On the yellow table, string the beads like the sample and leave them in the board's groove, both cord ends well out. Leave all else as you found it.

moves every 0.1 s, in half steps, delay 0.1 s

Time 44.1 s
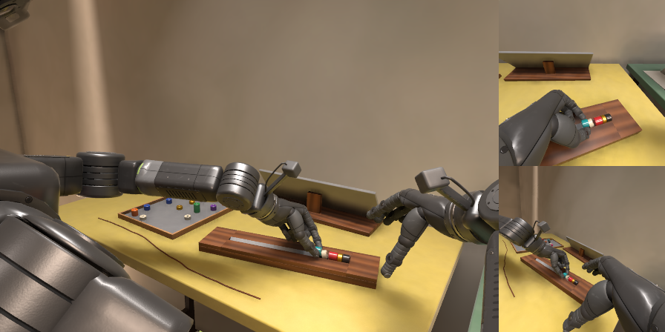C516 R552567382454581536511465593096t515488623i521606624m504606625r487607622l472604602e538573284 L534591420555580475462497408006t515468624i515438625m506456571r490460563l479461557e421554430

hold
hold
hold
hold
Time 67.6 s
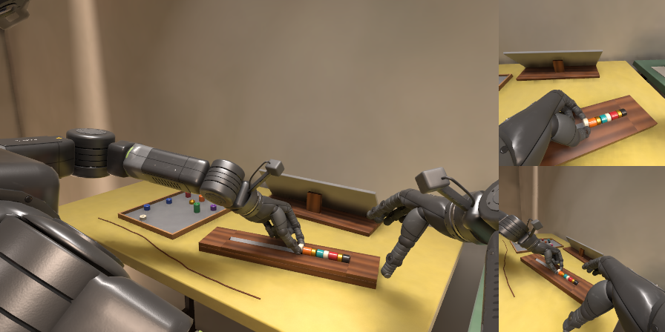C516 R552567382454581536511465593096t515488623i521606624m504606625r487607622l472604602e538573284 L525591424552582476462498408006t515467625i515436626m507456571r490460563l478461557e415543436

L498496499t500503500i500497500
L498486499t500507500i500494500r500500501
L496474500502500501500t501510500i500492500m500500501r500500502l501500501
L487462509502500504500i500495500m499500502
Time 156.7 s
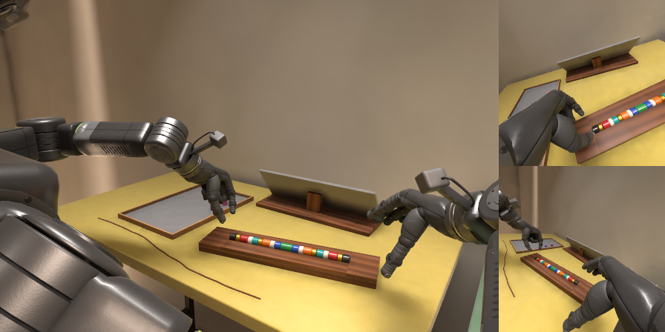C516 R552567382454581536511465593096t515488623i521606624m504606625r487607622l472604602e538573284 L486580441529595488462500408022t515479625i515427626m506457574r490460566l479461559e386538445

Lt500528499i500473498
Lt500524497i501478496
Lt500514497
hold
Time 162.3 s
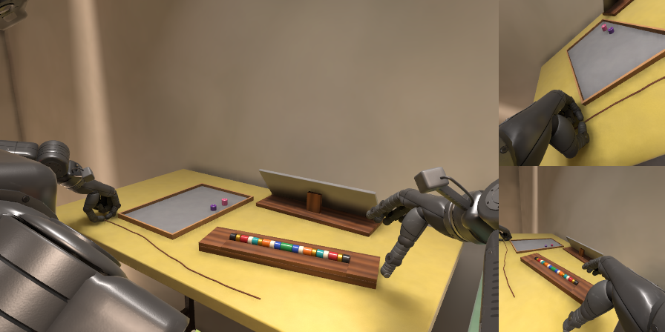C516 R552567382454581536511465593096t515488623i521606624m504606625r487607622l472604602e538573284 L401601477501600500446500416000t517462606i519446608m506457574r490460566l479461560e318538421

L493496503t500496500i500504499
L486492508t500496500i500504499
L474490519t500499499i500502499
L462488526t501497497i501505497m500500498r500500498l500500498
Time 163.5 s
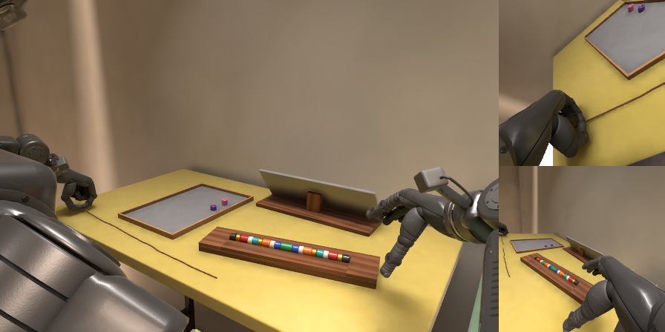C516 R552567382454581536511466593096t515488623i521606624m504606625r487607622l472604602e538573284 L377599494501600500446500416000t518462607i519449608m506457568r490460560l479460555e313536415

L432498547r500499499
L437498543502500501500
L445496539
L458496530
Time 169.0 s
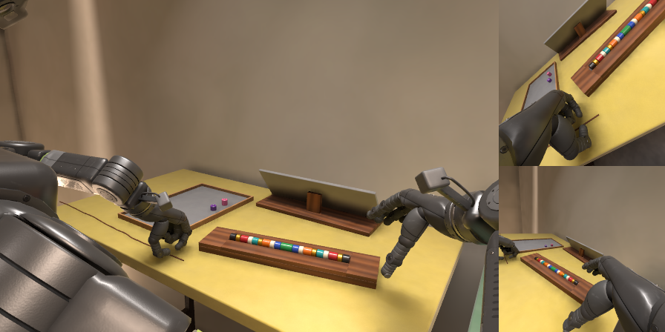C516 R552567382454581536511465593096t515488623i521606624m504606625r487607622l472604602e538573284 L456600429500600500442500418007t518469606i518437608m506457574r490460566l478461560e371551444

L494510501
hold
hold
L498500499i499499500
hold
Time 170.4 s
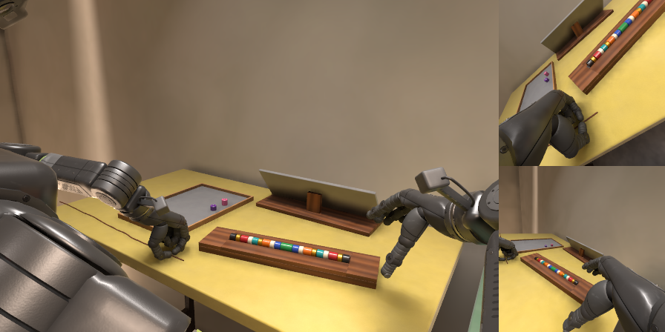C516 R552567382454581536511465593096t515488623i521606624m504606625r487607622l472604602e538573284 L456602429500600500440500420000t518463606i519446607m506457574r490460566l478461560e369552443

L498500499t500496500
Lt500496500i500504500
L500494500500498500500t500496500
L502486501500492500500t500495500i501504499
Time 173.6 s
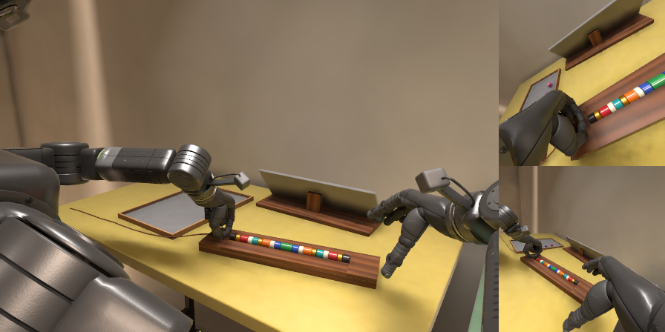C516 R552567382454581536511465593096t515488623i521606624m504606625r487607622l472604602e538573284 L485596441504600498467500406000t517460608i519448609m507456566r490458559l478459554e398551441

L500498500
hold
L497498501
Li501504497
L497498501500496500500t500499497i500500498m500500502r500500502l501501501
L497498501500494500500t500506499i499493499r500501505l501501504
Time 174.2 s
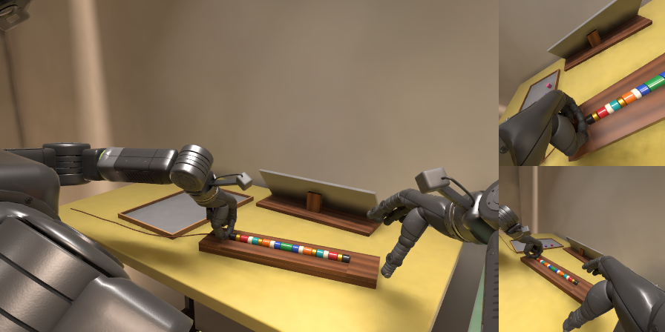C516 R552567382454581536511465593096t515488623i521606624m504606625r487607622l472604602e538573284 L486596441504600499467500406000t517460608i519448608m507456566r490458559l478459554e399551441

L498498499500498500500t500510500i498488500m499500507l500500503
L498498499500504500500t500510502r500499503l500500503
L498496499t500505500i499494500r500500502
L494494501r500500502
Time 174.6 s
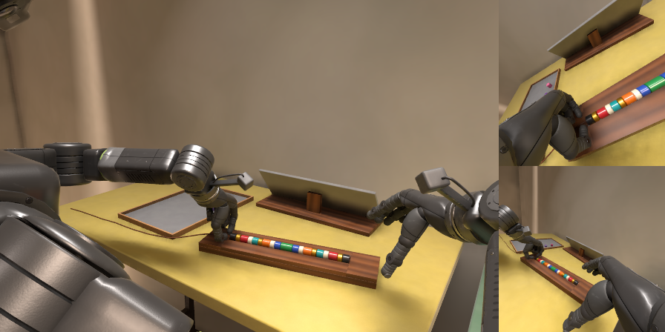C516 R552567382454581536511465593096t515488623i521606624m504606625r487607622l472604602e538573284 L486596441504600499467500405008t517470608i518437608m506457573r490459564l478460558e399551441

L483490504500498496500m500500501l500501501
L465488506498492492500r500501501
L439490511496484483500e433504512
L418494514493478477500l501500501e407510512
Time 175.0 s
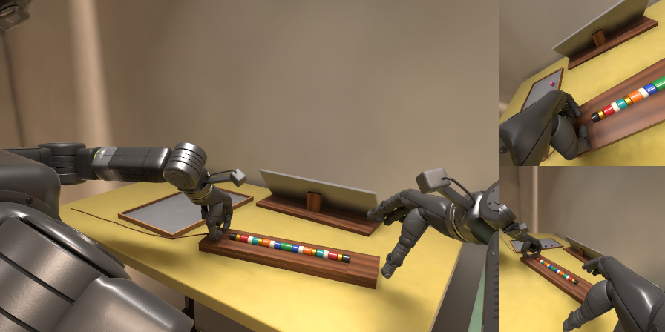C516 R553567382454581536511465593096t515488623i521606624m504606625r487607622l472604602e538573284 L482594442508600498470500405009t517470607i518436608m506457574r490460566l478461559e396551442

L408502518494480480500e396512508
L412510516494486487500e402512502
L423512513e418506498
L440514509499498497500e436502497
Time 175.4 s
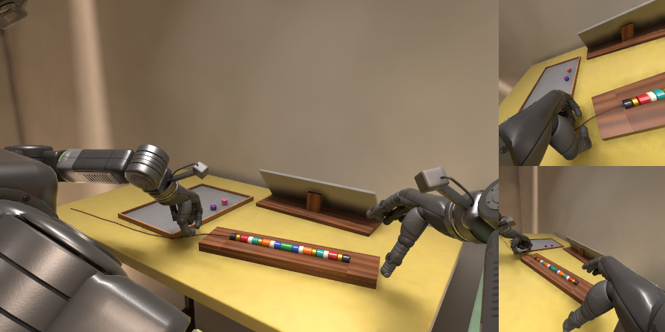C516 R552567382454581536511465593096t515488623i521606624m504606625r487607622l472604602e538573284 L465595445520598496482500402009t517470607i518436608m506457574r490460566l479461560e376553444

L465508504
hold
hold
hold
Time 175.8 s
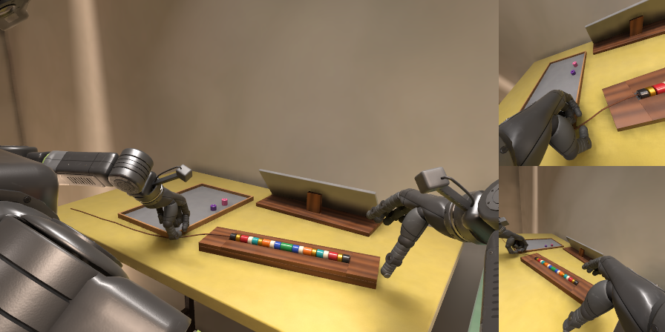C516 R552567382454581536511465593096t515488623i521606624m504606625r487607622l472604602e538573284 L459597446521598496482500402009t517470607i518436608m506457574r490460566l479461560e367553443

L509506501500496500500t500497500i500503500
L519514500500494500500t500495500i500505500
L517516499500494500500
L507508500i500505500
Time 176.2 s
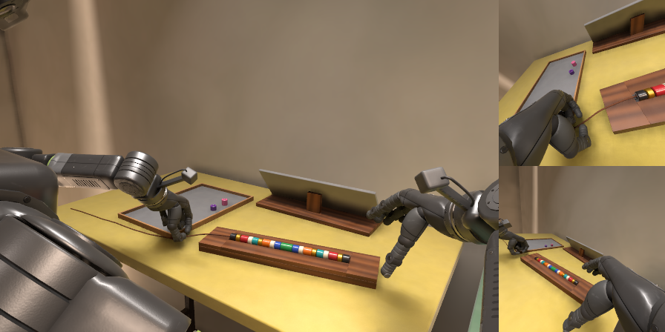C516 R552567382454581536511465593096t515488623i521606624m504606625r487607622l472604602e538573284 L462599446521598497485500401004t517467607i518439608m506457574r490460566l479461560e370555443

Li500505500
Lt500499500i501505500
Lt500498500i501505500
Lt500497500i501505500
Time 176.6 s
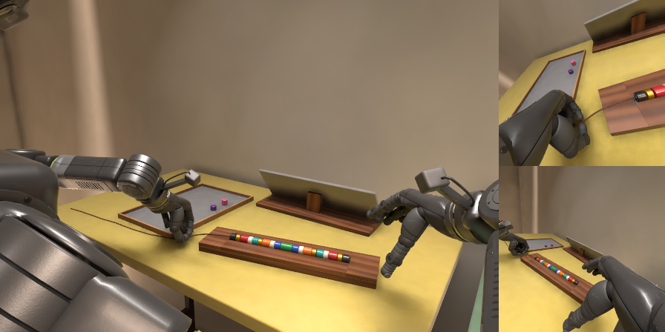C516 R552567382454581536511465593096t515488623i521606624m504606625r487607622l472604602e538573284 L462600446521598497486500401000t517465607i519444608m506457574r490460566l479461560e371555443

Lt500497500
L497498501501502503500t500497500i500505499
L503490507503512511500t500496499i500505498
L509480513505522522500t500495499
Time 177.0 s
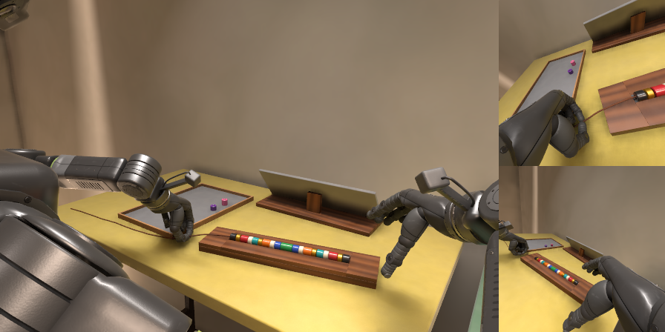C516 R552567382454581536511465593096t515488623i521606624m504606625r487607622l472604602e538573284 L462600446519598497484500401000t517463607i519448609m506457574r490460566l479461560e371555443

L515476517507528526500t500494499i501504498
L519478514507528526500t501497498i501503498m500500499l500500499
L524484503505520518500t501496497i501505496m500500497r500500497l500500497
L528490494
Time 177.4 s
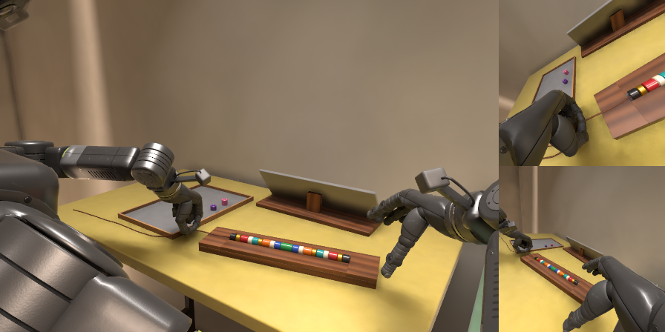C516 R552567382454581536511465593096t515488623i521606624m504606625r487607622l472604602e538573284 L465596449502600499467500406000t517461607i519449609m506457574r490460566l479461559e377551444

L535496486501502503500i501505497m500500497r500500497l500500497
L542498482m500500497r500500497
L549498479m500500497l500499498e556498493
L553498476m500500497r500499498e557496491
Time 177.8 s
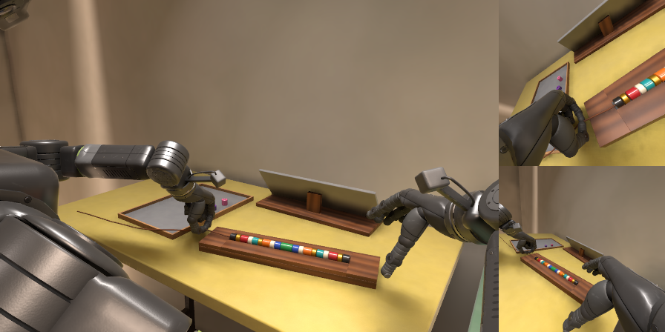C516 R552567382454581536511465593096t515488623i521606624m504606625r487607622l472604602e538573284 L473595447500600500465500406000t518461607i520449608m506457569r490460561l479461556e385550444

L549498479l500499498
L543500480m500499498r500499499
L536500485r499499499
L527500486
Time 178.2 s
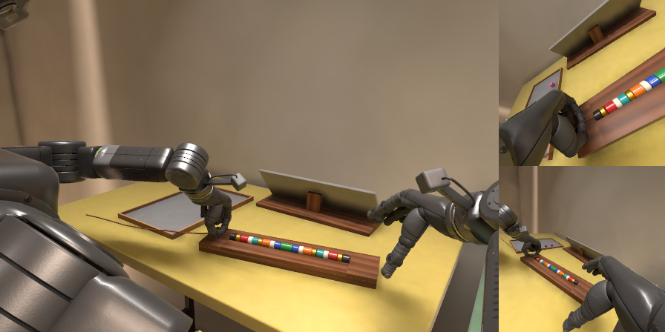C516 R552567382454581536511465593096t515488623i521606624m504606625r487607622l472604602e538573284 L482595443500600500465500406000t518461607i520449608m506456567r490459560l478459554e396550442

L515498491
hold
hold
L497498501
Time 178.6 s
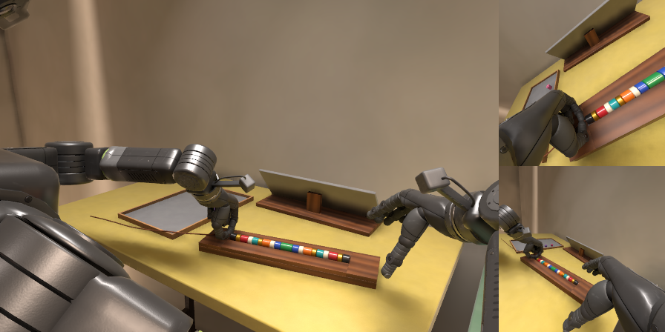C516 R552567382454581536511465593096t515488623i521606624m504606625r487607622l472604602e538573284 L486596441500600500465500406000t518461607i520449608m506455566r490459559l478459553e400550441

hold
L497498501500498500500t500497498i500503498m500500501l501500501
L497498501500494500500t500502499i499496499m500501504r500500502l501501502
Lt500507500i498489499m500500504l501502503
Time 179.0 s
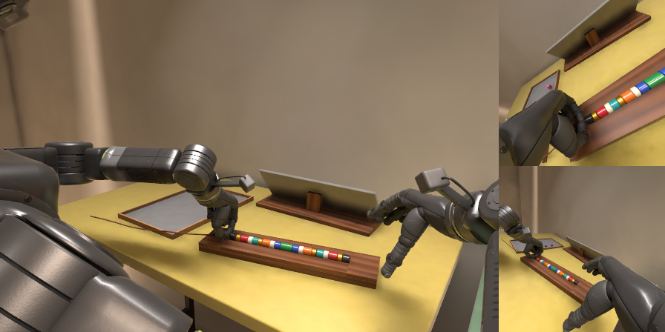C516 R552567382454581536511465593096t515488623i521606624m504606625r487607622l472604602e538573284 L485596441500600500466500406000t517461607i519449608m506456567r490459560l478459554e400550441

L498498499500502500500t500509500i498487500m500498504r501503504l501502503
L498498499500506500500m500500502r501502504l500501503
L497496501m500500502r500501503
L489492503499500497500i500499500
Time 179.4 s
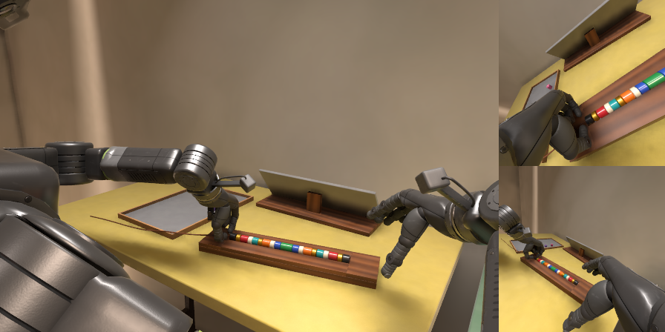C516 R552567382454581536511465593096t515488623i521606624m504606625r487607622l472604602e538573284 L486596441500600500465500406009t517470606i518436608m506455572r491461564l479462558e401551440

L478488505498496492500m500500502r500499501l500499501
L455488512495492485500r500499501
L427492518492486476500m500501501e407510517
L411500522491484473500m500501501e384512515
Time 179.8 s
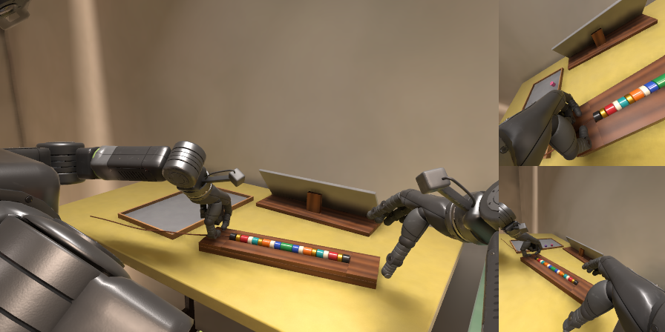C516 R553567382454581536511465593096t515488623i521606624m504606625r487607622l472604602e538573284 L480594443506600498469500405010t517470606i518435608m506456573r490460566l478461559e395551442

L407508520493488477500e383512507
L418512517497492486500
L432512514
L453508511
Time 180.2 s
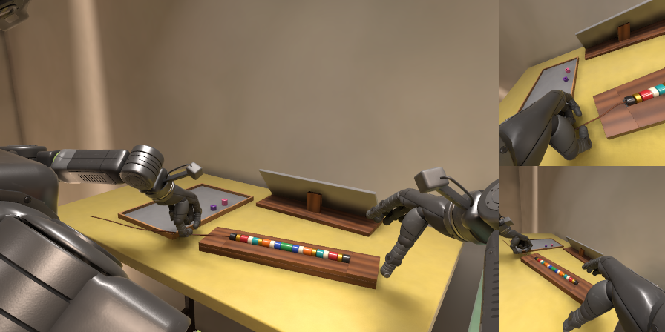C516 R552567382454581536511465593096t515488623i521606624m504606625r487607622l472604602e538573284 L464596447520598495476500403009t517470606i518435608m506457574r490460566l478461559e373553444

L476504504
hold
L498500499
hold
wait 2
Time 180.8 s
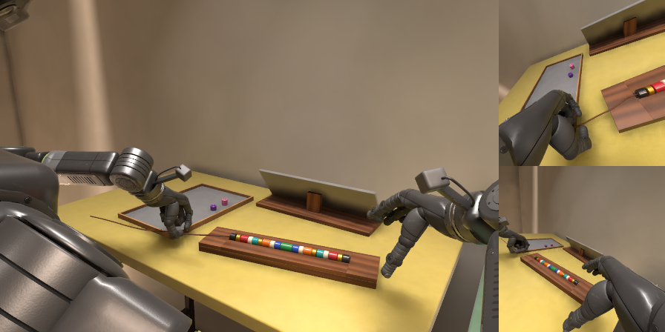C516 R552567382454581536511465593096t515488623i521606624m504606625r487607622l472604602e538573284 L460597448520598495476500403009t517470606i518435608m506457574r490460566l478461559e366554443

L508506498500512500500t500495500i500505500
L518514497500522500500
L515514498500518500500i500505500
L506508499i500505500
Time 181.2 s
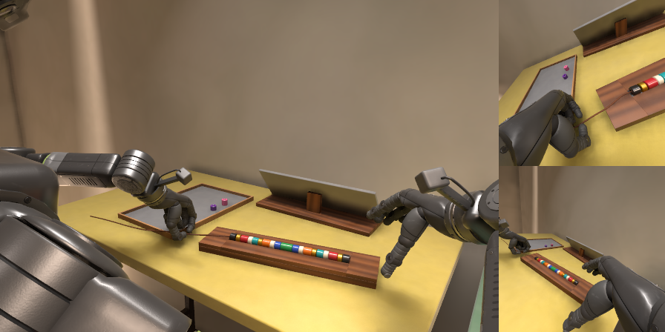C516 R552567382454581536511465593096t515488623i521606624m504606625r487607622l472604602e538573284 L462599447519598493468500405003t517466606i518439608m506457574r490460566l478461559e366554443

Lt500499500i500505500
Lt500499500i500505500
Lt500498500i501505500
Lt500497500i501505499
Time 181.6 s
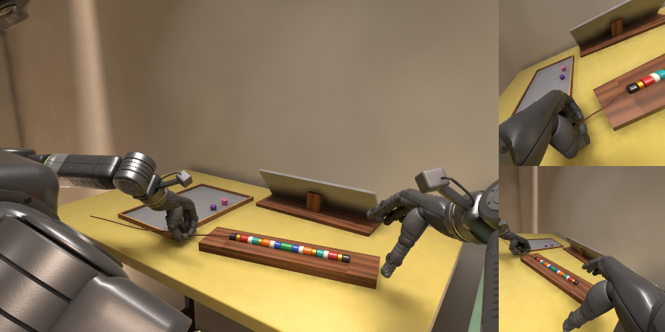C516 R552567382454581536511465593096t515488623i521606624m504606625r487607622l472604602e538573284 L462600447519598493466500406000t517465606i519445608m506457574r490460566l478461559e366555443

Lt500497500i501505499
L499496502499500502500t500497500i500505499
L506486506505502515500t500496500
L512474510511502528500t500498500i500502499
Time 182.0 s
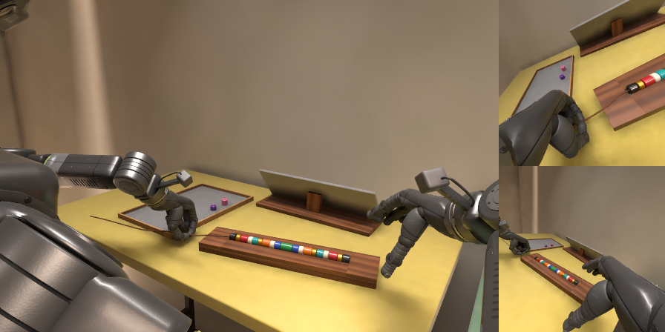C516 R552567382454581536511465593096t515488623i521606624m504606625r487607622l472604602e538573284 L462599447518598493466499406000t517463607i519448609m506457574r490460566l478461559e366555443

L522472507512502529500t500497498i501504497m500500499r500500499
L528480501508502521500t500496497i501505496m500500497r500500497l501500498e566476504
L534490491504500512500
L540494485502500504500m500500497r500500497l501500497
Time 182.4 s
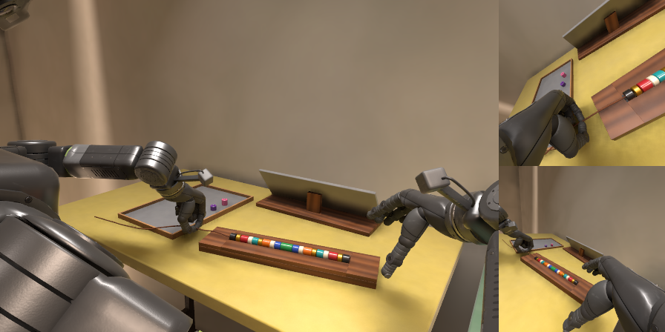C516 R553567382454581536511465593096t515488623i521606624m504606625r487607622l472604602e538573284 L467595449501600499465500406000t518462606i519449608m506457572r490460564l479461558e378551444

L549498479m500500497r500500497
L554498477t500497499m500500497l500500498
L555498476m500500497r500499498l500499498
L552498478
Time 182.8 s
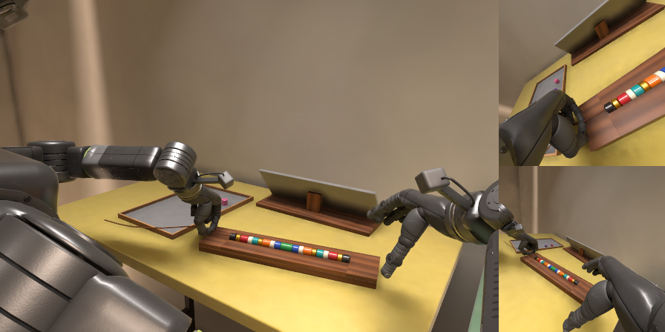C516 R552567382454581536511465593096t515488623i521606624m504606625r487607622l472604602e538573284 L477595445500600500465500406000t518462606i519449608m507457569r490460561l479461555e390550443

L542500482m500499498r499499499l500499499e547496489
L533500485r499499499
L517498492
L505498496
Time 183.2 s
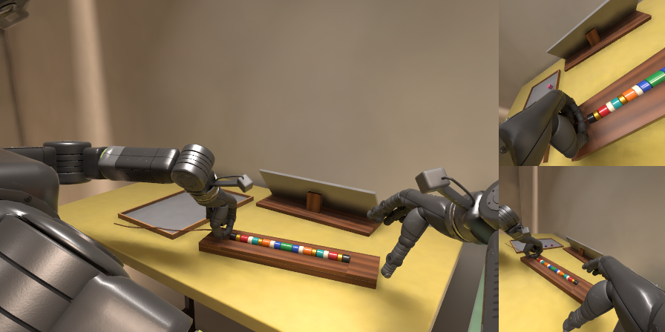C516 R552567382454581536511465593096t515488623i521606624m504606625r487607622l472604602e538573284 L485596441500600500465500406000t518462606i519449608m507456566r490459559l478459554e399550441

hold
hold
hold
hold
L497498501500496500500t500498499i501502498m500500501
